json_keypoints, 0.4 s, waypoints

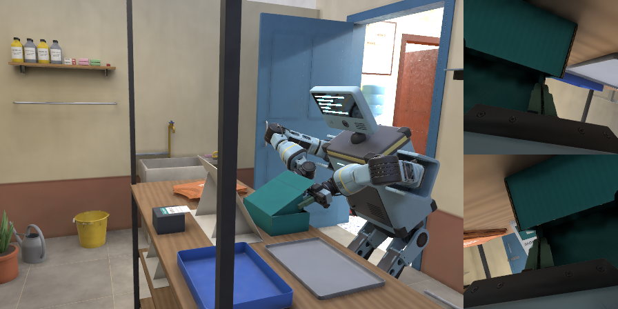R 514 -115 113, 93 -1 -38, 4 100 9, 2. L 513 121 110, 92 2 -38, -6 99 -9, 2. Base. Camera 1283 1283 560, -37 -91 -18, -93 37 3
{"right": {"points": [402.7, -114.4, 157.6, 513.5, -126.3, 111.7, 514.4, -104.1, 113.6]}, "left": {"points": [402.4, 118.6, 156.0, 512.8, 131.8, 109.4, 514.0, 109.6, 111.4]}, "base": [0.0, 0.0, 0.000]}

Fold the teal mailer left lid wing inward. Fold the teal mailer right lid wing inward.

{"right": {"points": [404.1, -113.4, 156.7, 513.9, -136.2, 108.9, 516.0, -94.1, 112.5]}, "left": {"points": [402.4, 117.6, 157.1, 512.4, 139.9, 109.6, 514.4, 97.7, 113.3]}}
